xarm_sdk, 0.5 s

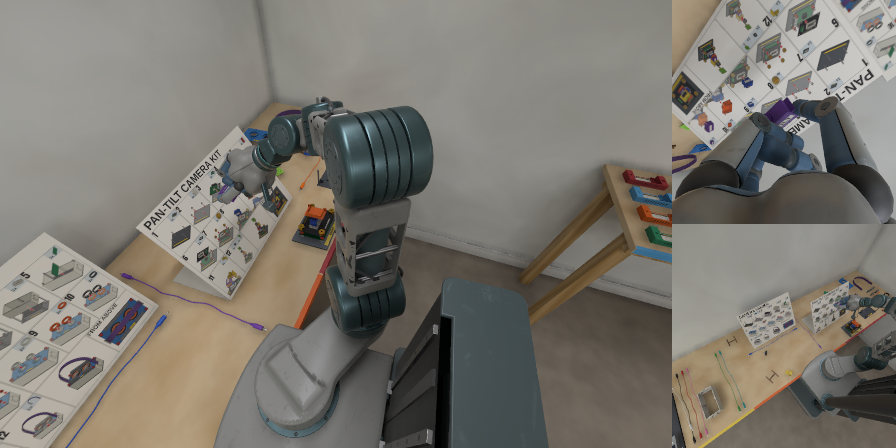R 350 -338 261, 72 1 -70, 70 1 72, 0, tips 0 20 129, 27 0 161, 0 -19 96, -27 0 161. Base. Head -74 50. Camera -39 89 749, 17 -61 -77, -96 -27 0
arm.set_servo_cartesian([350.3, -338.5, 261.4, 134.2, -0.2, 90.9])
arm.set_gripper_position(0)
arm.move_thumb(0.0, 20.5, 129.0)
arm.move_index(27.1, 0.0, 160.9)
arm.move_middle(0.0, -19.0, 96.4)
arm.move_ring(-27.2, 0.0, 161.0)
base.move(0.0, 0.0, 0.0)
head.move(-74.4, 50.3)

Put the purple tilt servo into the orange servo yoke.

arm.set_servo_cartesian([350.1, -338.1, 261.4, 134.2, -0.2, 90.9])
arm.move_thumb(0.0, 28.1, 121.0)
arm.move_index(13.0, 0.0, 155.9)
arm.move_middle(0.0, -23.8, 98.3)
arm.move_ring(-13.0, 0.0, 156.0)
base.move(-9.1, -0.3, 4.1)
